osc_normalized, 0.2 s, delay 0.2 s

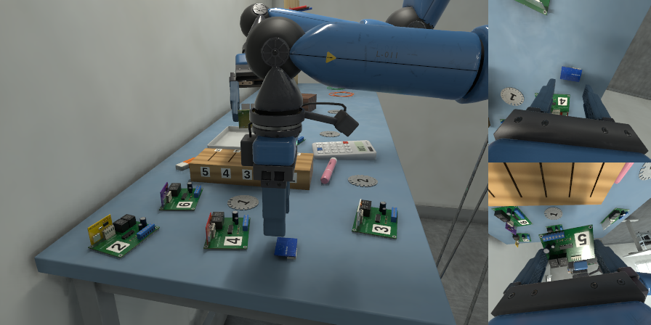R 540 -62 155, 0 71 -71, -100 0 0, 89. L 531 157 56, 0 1 -100, 19 98 1, 54. Base. Camera 569 606 310, 1 -93 -36, -100 0 -3

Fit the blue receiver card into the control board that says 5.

[0.000, 0.000, 0.000, 0.000, 0.000, 0.000, -0.68, 0.000, 0.000, -0.098, 0.000, 0.000, 0.000, -0.15, 0.000, 0.000, 0.000]
